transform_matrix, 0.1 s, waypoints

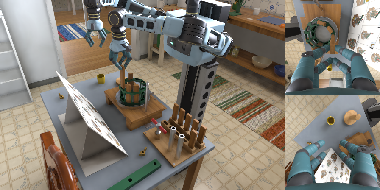R 503 -249 291, 0 0 -100, -81 59 0, 36, tips 19 -26 131, 19 26 131, -19 26 131, -19 -26 131. L 501 21 277, -1 0 -100, 100 1 -1, 6, tips 19 11 130, 19 -11 131, -19 -5 128, -19 6 128. Base. Camera 908 786 734, -47 -66 -59, -83 56 4
right matrix: -0.591 -0.806 0.004 0.503 -0.806 0.591 0.003 -0.249 -0.005 -0.002 -1.000 0.291; gripper: 0.036; thumb: 0.019 -0.026 0.131; index: 0.019 0.026 0.131; middle: -0.019 0.026 0.131; ring: -0.019 -0.026 0.131
left matrix: -0.006 1.000 -0.015 0.501 1.000 0.006 0.000 0.021 0.000 -0.015 -1.000 0.277; gripper: 0.006; thumb: 0.019 0.011 0.130; index: 0.019 -0.011 0.131; middle: -0.019 -0.005 0.128; ring: -0.019 0.006 0.128
base: 0.000 0.000 0.000

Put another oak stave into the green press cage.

right matrix: -0.591 -0.806 0.004 0.503 -0.806 0.591 0.002 -0.248 -0.004 -0.002 -1.000 0.291; gripper: 0.037; ring: -0.019 -0.027 0.131
left matrix: -0.006 1.000 -0.015 0.502 1.000 0.006 0.000 0.021 0.000 -0.015 -1.000 0.268; gripper: 0.000; thumb: 0.019 -0.002 0.124; index: 0.019 0.012 0.119; middle: -0.019 0.012 0.119; ring: -0.019 -0.009 0.120
